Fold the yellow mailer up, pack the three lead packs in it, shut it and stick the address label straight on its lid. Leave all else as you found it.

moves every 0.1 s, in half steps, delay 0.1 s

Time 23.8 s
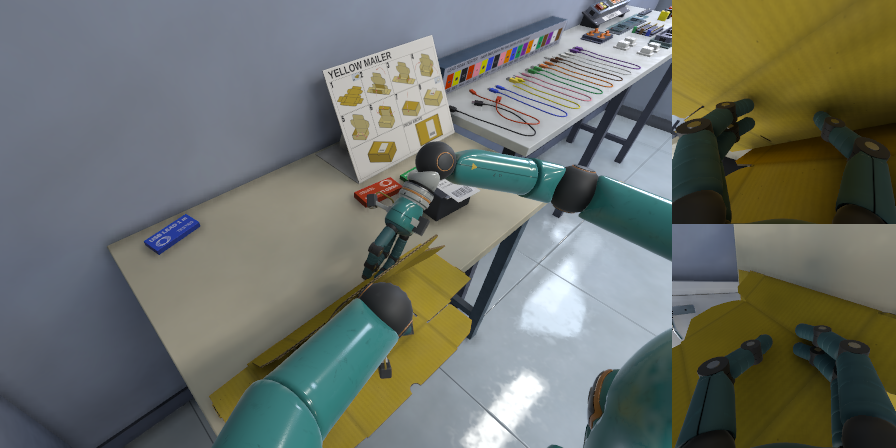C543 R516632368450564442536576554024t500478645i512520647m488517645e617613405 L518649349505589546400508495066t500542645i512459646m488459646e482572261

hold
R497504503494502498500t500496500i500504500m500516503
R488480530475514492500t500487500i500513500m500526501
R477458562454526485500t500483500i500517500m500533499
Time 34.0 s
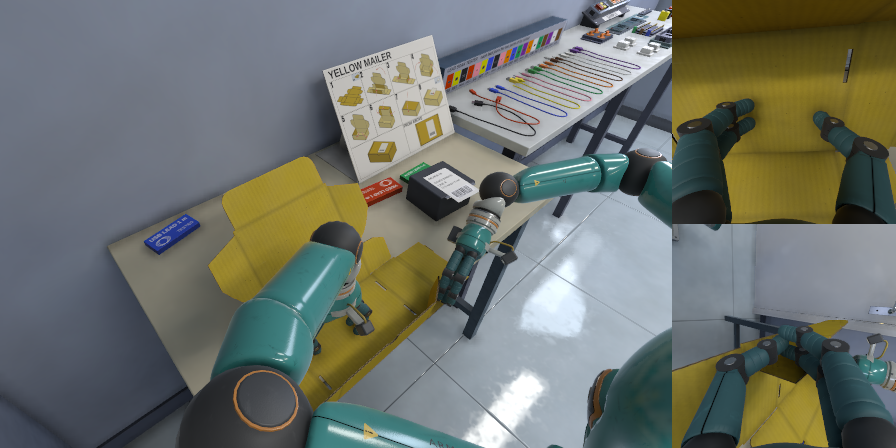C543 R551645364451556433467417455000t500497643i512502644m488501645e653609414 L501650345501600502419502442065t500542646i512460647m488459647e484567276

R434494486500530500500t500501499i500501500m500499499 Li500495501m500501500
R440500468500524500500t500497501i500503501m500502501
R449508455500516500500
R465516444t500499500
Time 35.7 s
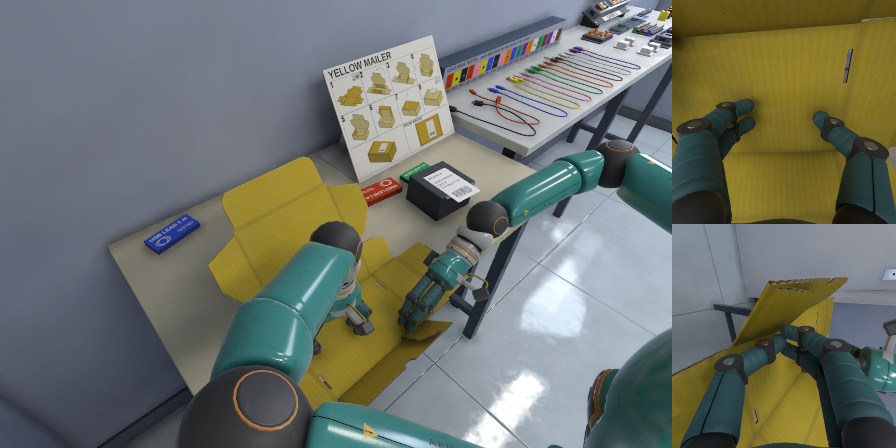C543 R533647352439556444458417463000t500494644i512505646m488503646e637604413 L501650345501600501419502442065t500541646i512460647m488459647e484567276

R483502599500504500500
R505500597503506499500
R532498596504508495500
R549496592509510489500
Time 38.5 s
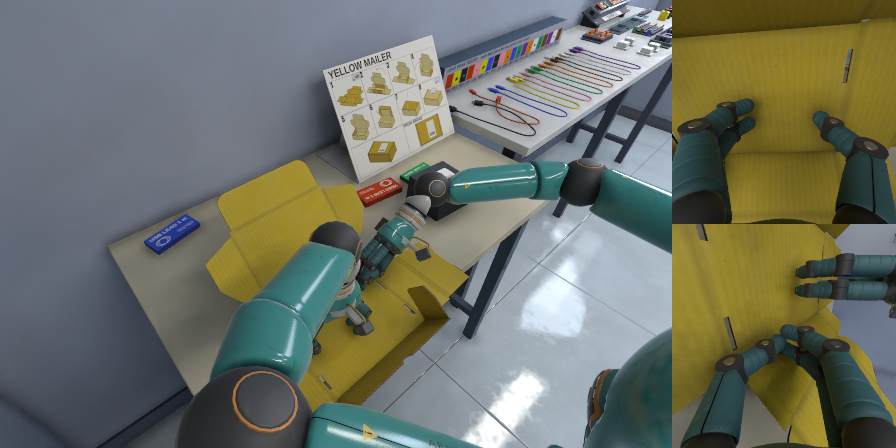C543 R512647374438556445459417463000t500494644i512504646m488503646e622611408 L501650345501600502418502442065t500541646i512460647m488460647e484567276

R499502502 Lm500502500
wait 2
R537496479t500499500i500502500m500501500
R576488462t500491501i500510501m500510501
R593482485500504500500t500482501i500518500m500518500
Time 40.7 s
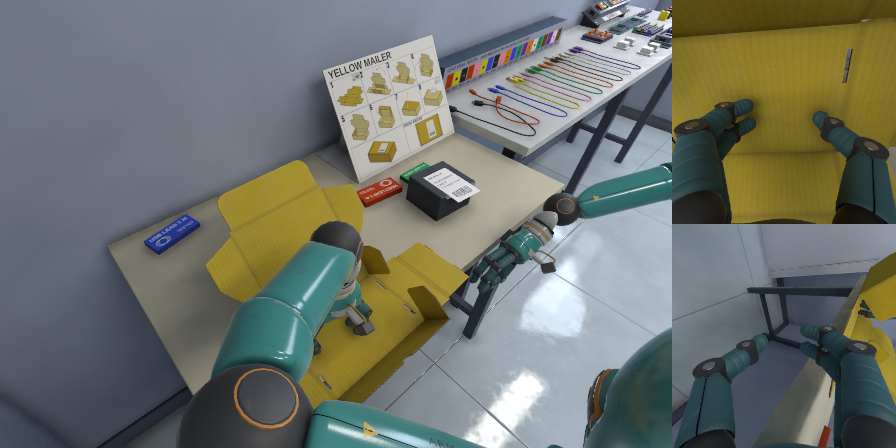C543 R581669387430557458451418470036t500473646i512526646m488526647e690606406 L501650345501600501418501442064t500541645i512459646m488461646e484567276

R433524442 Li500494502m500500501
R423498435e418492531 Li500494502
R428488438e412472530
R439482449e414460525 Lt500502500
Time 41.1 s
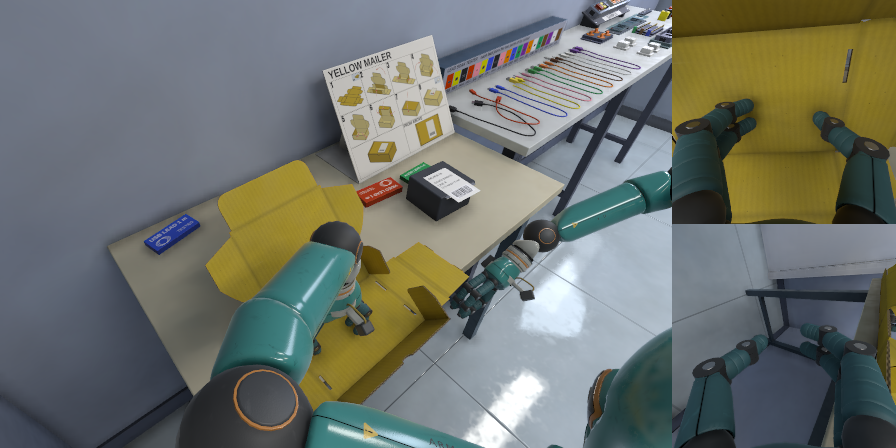C543 R569676376429557458451418471036t500473646i512526646m488526647e676612411 L501650345501600501419502442064t500541645i512459646m488461646e484567276

R446480454e416454519 Lm500499501
R456466465e446470510
R472442478e488490502
R481424488500502500500e506486500 Lm500499501
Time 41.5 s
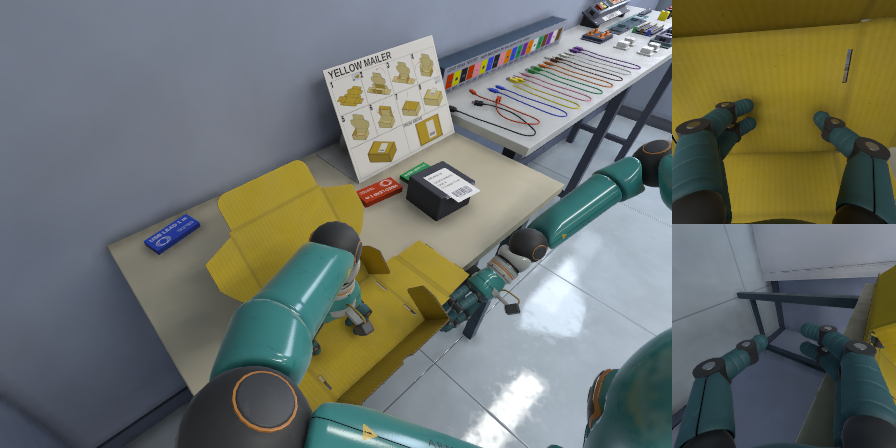C543 R558672366430557458451418470036t500473646i512526646m488526647e660604415 L501650345501600501419502442065t500542645i512459646m488461646e484567276

R480420490m500501500e502484501
R479430489m500502500e503522497 Lm500498501
R480452490501500498500e504574491 Lt500500501i500495502
R482464492501500498500m500504500e501608483
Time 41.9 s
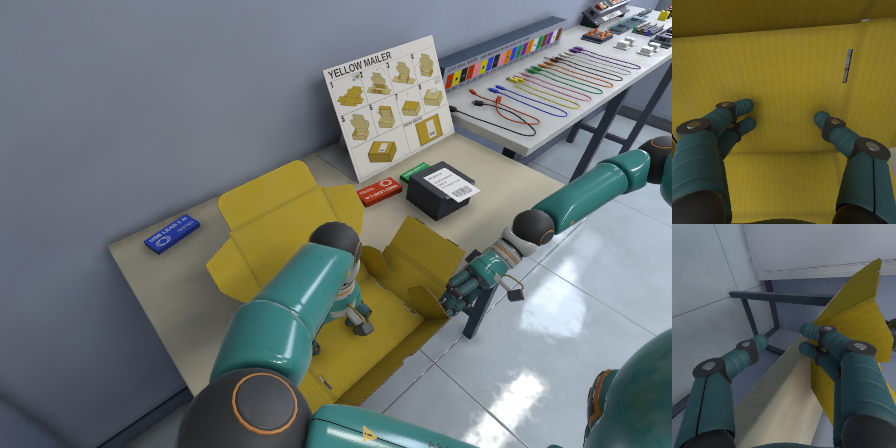C543 R553655363429557458451418470035t500473646i512526646m488523646e661604415 L501650345501600502419502442066t500543645i512459647m488460647e484567276

R483470495501500498500m500505501e490610476 Lt500499500i500495501m500498500
R489482500e490568483 Lm500497500
Rm500505501
Rm500505501 Lt500499500
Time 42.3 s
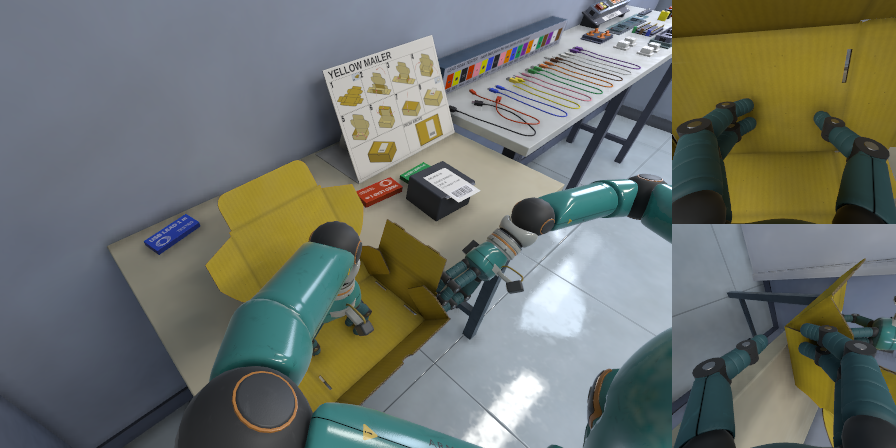C543 R550648362430559459450419470035t500473646i512526646m488524646e660624411 L501650345501600501419502442066t500543646i512459647m488460647e484567276

Li500496501
hold
Rm500505501 Lt500498500m500497500
R501496503501500498500
R515468521502500494500
R526436541506500490500 Li500497501
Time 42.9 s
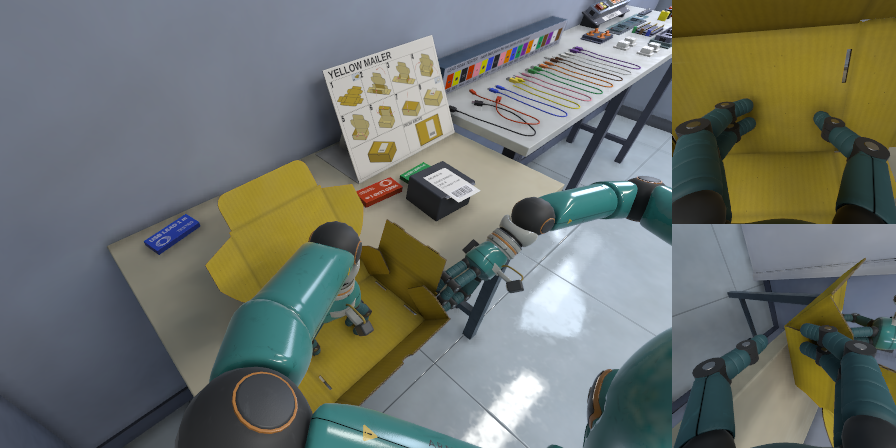C543 R550648362430559459450419470036t500473646i512526646m488525647e660624411 L501650345501600501419502442066t500542645i512459646m488460646e484567276

R528420548511496483500m500503500 Lm500497501
R520416545513492479500
R503410540514488476500m500501500
R484406532519482471500m500499500 Lt500498500i500498502
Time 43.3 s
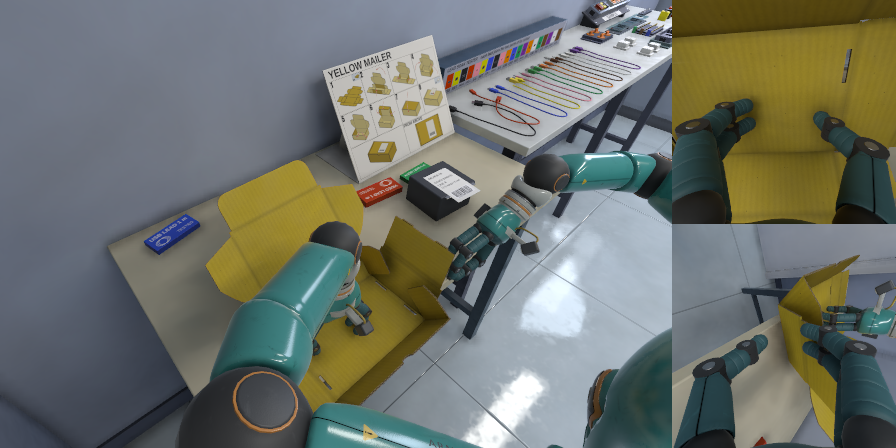C543 R556632371439569462442428463037t500473646i512526646m488529647e661609414 L501650345501600501419502442066t500542645i512458646m488460646e484567276

R466412520525478467500m500497500
R450426505525480465500m500497499 Lm500496501
R432458481524488469500 L502514496
R419494460524496473500 L502504496i500498501
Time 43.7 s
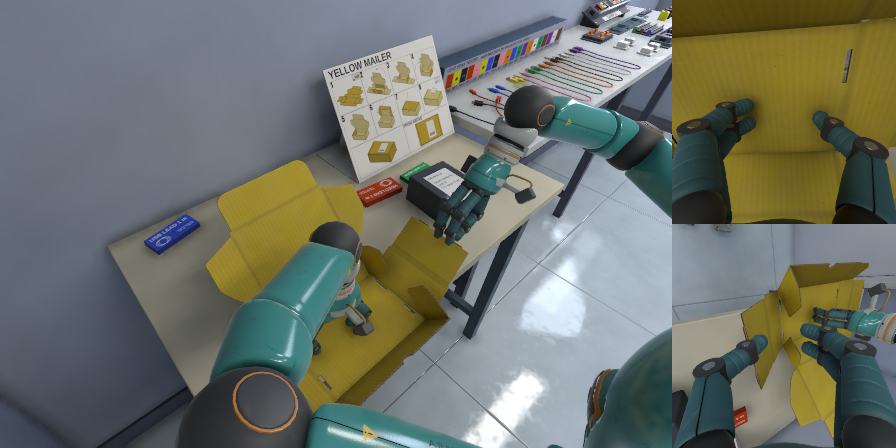C543 R551613376462587467434450443037t500473646i512526646m488527647e638592414 L501650345501600501419502442064t500541645i512459647m488460647e484567276

R412510451523500475500 L501474498t500501500m500496500
R419510451522500479500 L503446499
R450506469514500488500 L502454501i500501499m500501499
R485504489 Li500502499m500503500
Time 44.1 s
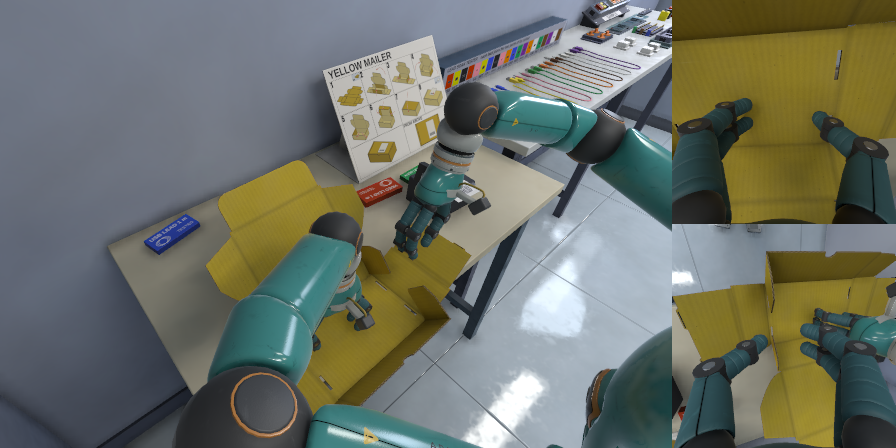C543 R533614366481597482428474435036t500473646i512526646m488526646e610582401 L501644344501600500418501442067t500541645i512457648m488456647e485565275

L501498503m500503500
hold
hold
hold
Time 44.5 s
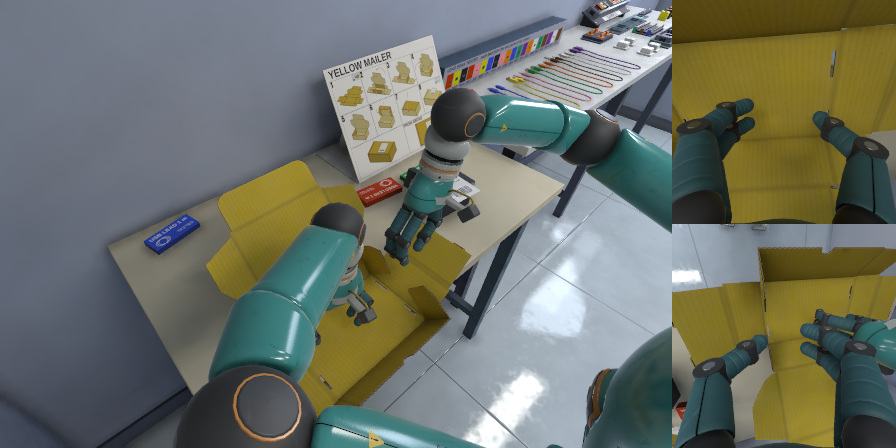C543 R531614365482597484428476435036t500473646i512526646m488526646e607581399 L501642345500600500418500442065t500541645i512459647m488459647e485565275

R500498500
hold
hold
hold
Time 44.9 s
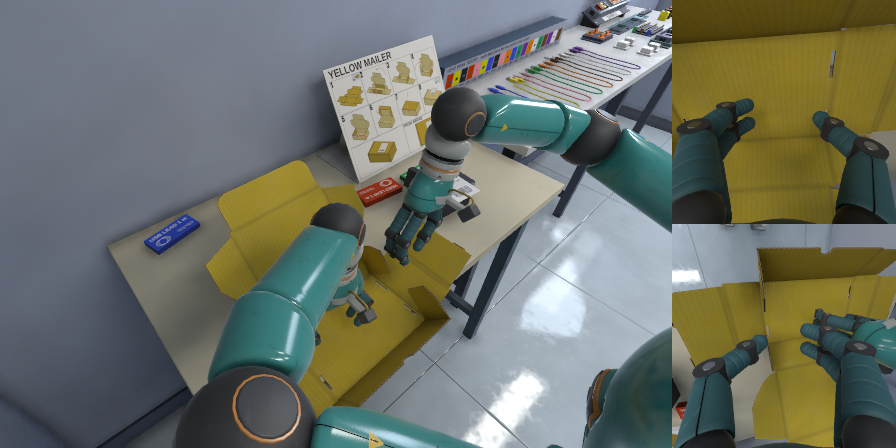C543 R531614365482597484428476435036t500473646i512526646m488526646e607581399 L501642344500600500418500442065t500541645i512459647m488459647e485565275

L497482486506496492500t500495500i500505500m500505500
R493504495501500498500 L493462469512492486500
R463524480508498490500 L490456461514492482500t500495500i500505500m500505500
R432548470515496485500 L490460461514492482500t500495500i500505500m500505500
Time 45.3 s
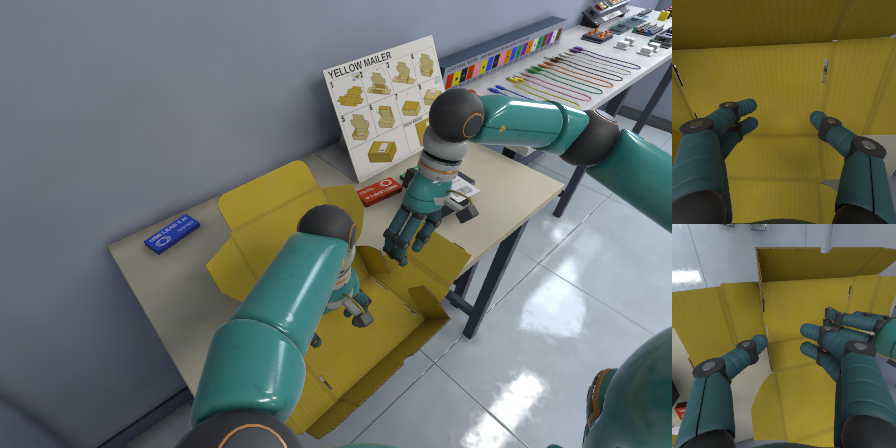C543 R530615365483597485428477435036t500473646i512526646m488526646e607581399 L500637340507600506421509440057t500537646i512463647m488463647e484565267

R431574478518490484500 L492466458515496480500t500495500i500505500m500505500
R446590490517484485500 L496474453517502481500t500495500i500505500m500505500
R467602497514482488500 L498478452517506481500t500495500i500505500m500506500
R483604495510482491500 L497484449517510481500t500495500i500505500m500506500
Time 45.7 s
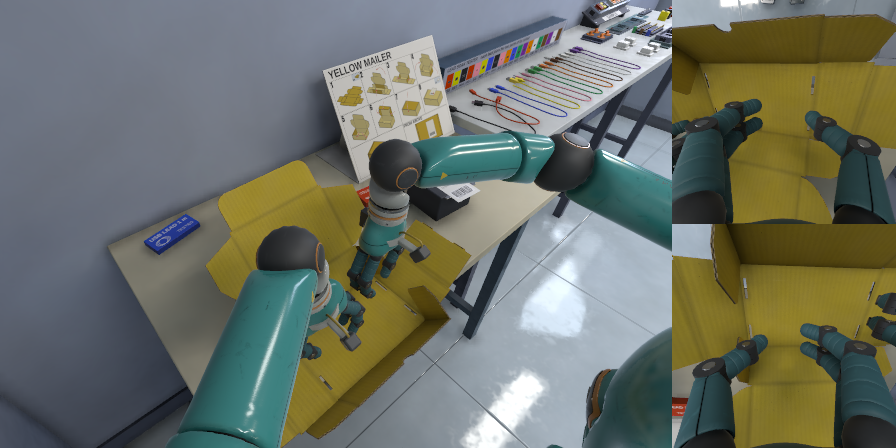C543 R516632361496600496432495427036t500473646i512526646m488526646e591584385 L499630331521596518424528441046t500532646i512468647m488468647e485569249

R493586497506486496500 L500492448517514481500t500495500i500505500m500506500
R496562498503492499500 L501500444516518483500t500495500i500506500m500506500
R498542499 L501504444518520484500t500495500i500506500m500506500
R501530498 L503504445518522484500t500495500i500506500m500506500
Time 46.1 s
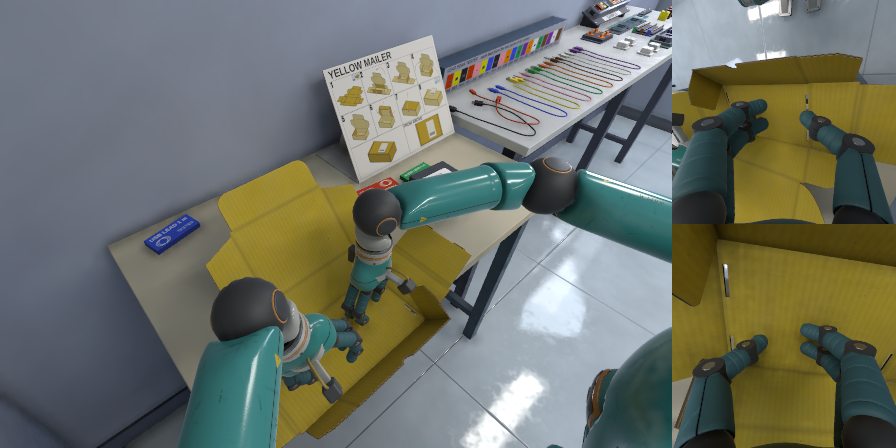C543 R515648360500600499439500421036t500473646i512526646m488526646e587593381 L499628321534590526423543452035t500526646i512474647m488475647e488574232

R500516500 L503506445518522484500t500495500i500506500m500506500
R502514501501500498500 L501508446518522484500t500495500i500506500m500506500
Ri500501501m500501501 L500514448514518482500t500495500i500506500m500506500e521524461
L501520451512514481500t500495500i500506500m500506500
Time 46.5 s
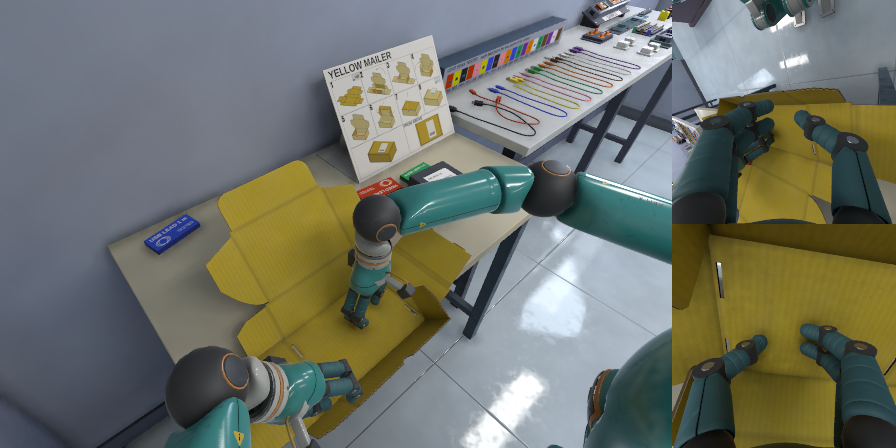C543 R515650360500600500439500421036t500473645i512525646m488525646e586594380 L501629308551580532424559474020t500519646i512482647m488483647e494579220

L499524454511510479500t500495500i500506500m500506500
L499530456509506478500t500495500i500506500m500506500
L498540464503500477500t500495500i500506500m500506500
Ri500502502 L497548475496492474500t500495500i500506500m500506500
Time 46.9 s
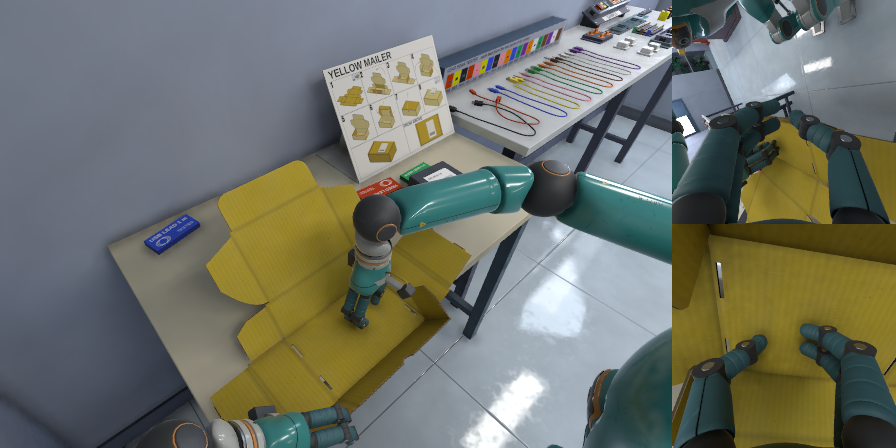C543 R515650360499600500439500421036t500472645i512525646m488525646e586594381 L501634298565567535433573484007t500513646i512489647m488490647e498583214

Rt500501500m500502502 L497554481491486475500t500495500i500506500m500506500
L494552489492486477500t500495500m500504499
L482538516495492485500t500497499i500503499m500504499
L469520548t500490495i500509496m500509496
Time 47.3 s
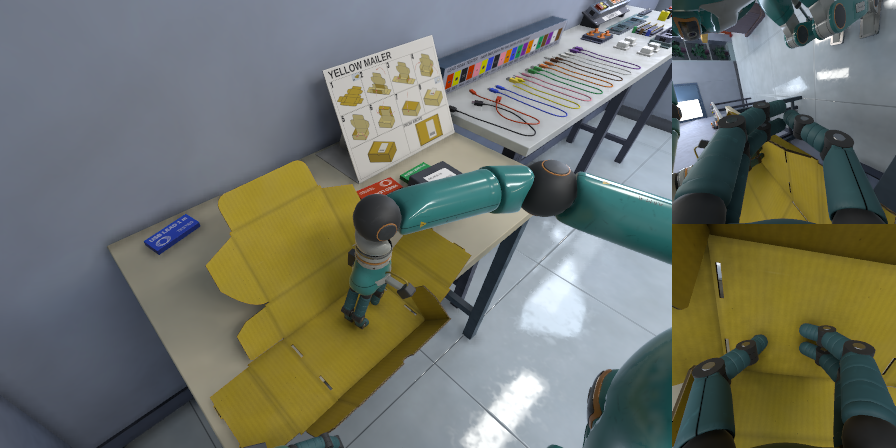C543 R515650360499600500439499421035t500473645i512525646m488525647e587594381 L500645295574556538450583475000t500507646i512495647m488496647e496582216

Ri500504501m500503501 L464504561500498500500t500482490i500516492m500515492
Rm500504501 L468498562499496502500t500480488i500516491m500516491
L478492564499490502500t500488494i500510495m500510495
Rt500499500i500504502 L488490566500482500500t500495498i500504498m500504498
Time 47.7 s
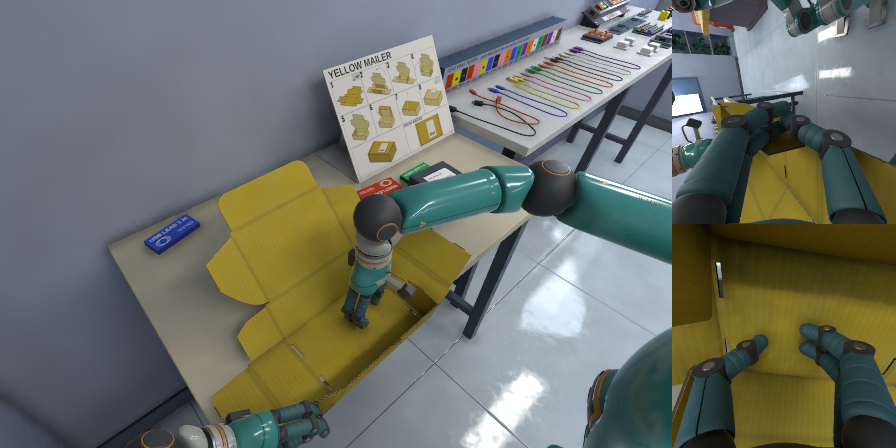C543 R515650360499600499439499421035t500473645i512525646m488525646e587594381 L493646308573556539451583474000t500503643i512499645m488499645e488579229

L505492565500472500500t500502501i500498501m500499501
Ri500504502m500504502 L522494561500468500500m500499500
Ri500505502 L536500554502476501500m500499500
L548508546502486501500
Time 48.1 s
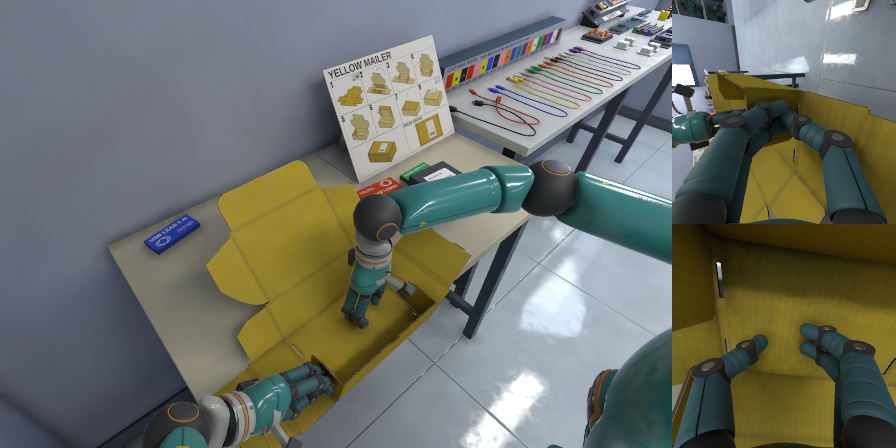C543 R515650360499600499439499421035t500473645i512525646m488525646e587594381 L496644321564556553457583464000t500506644i512498645m488498646e487579231

Rm500505501 L559516531500494500500
L559520514
Ri500505502 L538514503
Ri500505502
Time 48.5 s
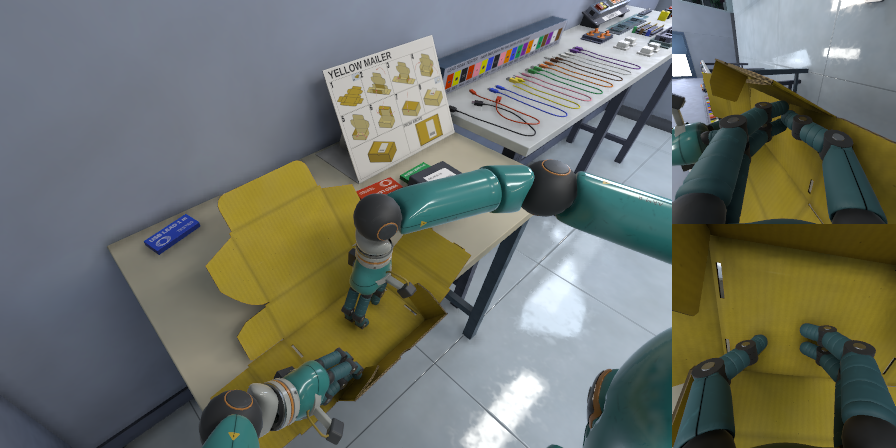C543 R515650360499600499439499421036t500473645i512525646m488526646e587594381 L507647327562556556459583463000t500506644i512497646m488497646e487579232

L501502498500500500500
Ri500506502m500505502 L500502500m500501500
hold
hold
L460502523i500501500
